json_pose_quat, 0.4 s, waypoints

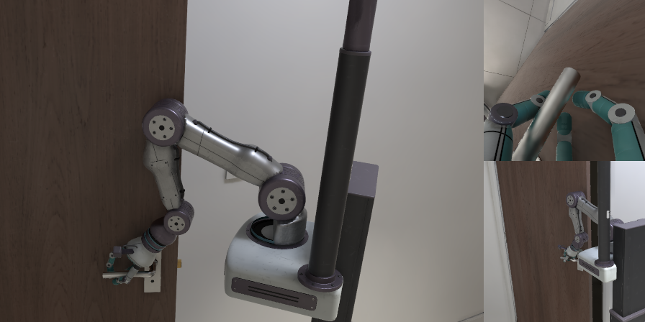R 427 80 1007, 63 13 -77, 48 -84 25, 20, tips 0 -17 123, 14 8 123, -14 8 123. Camera -112 1035 1741, 24 -90 -36, -96 -28 8
{"arm": {"position": [0.427, 0.080, 1.007], "rotation": [0.032, 0.897, 0.279, 0.341], "gripper": 0.020, "thumb": [0.000, -0.017, 0.123], "index": [0.014, 0.008, 0.123], "middle": [-0.014, 0.008, 0.123]}}

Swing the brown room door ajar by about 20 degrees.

{"arm": {"position": [0.427, 0.081, 1.008], "rotation": [0.029, 0.898, 0.278, 0.341], "gripper": 0.030, "thumb": [0.000, -0.021, 0.123], "index": [0.018, 0.011, 0.123], "middle": [-0.019, 0.011, 0.123]}}
